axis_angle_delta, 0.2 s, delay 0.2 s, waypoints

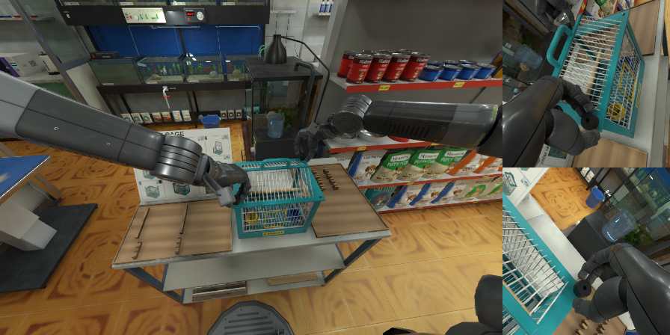R 529 -239 247, 0 -1 -100, 94 35 -1, 28, tips 15 25 125, 24 68 126, 7 68 125, -10 40 66, -21 39 60. L 357 10 247, 0 1 -100, -66 75 1, 27, tips 15 -26 124, 24 -68 125, 6 -68 125, -10 -40 66, -21 -39 59. Base. Head -5 43. Camera 74 -10 628, 73 -6 -68, -9 -100 0

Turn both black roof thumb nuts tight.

right position: 0.0 0.0 -0.1; rotation: 0.01 0.00 1.00 33.9; gripper: 2.8; thumb: 0.0 0.0 0.0; index: 0.0 0.0 0.0; middle: 0.0 0.0 0.0; ring: 0.0 0.0 0.0; little: 0.0 0.0 0.0
left position: 0.1 0.0 0.0; rotation: -0.01 -0.01 1.00 34.9; gripper: 2.6; thumb: 0.0 0.0 0.0; index: 0.0 0.0 0.0; middle: 0.0 0.1 0.0; ring: 0.0 0.1 0.0; little: 0.0 0.0 0.0
base: 0.0 0.0 0.0
head: 0.0 -0.1
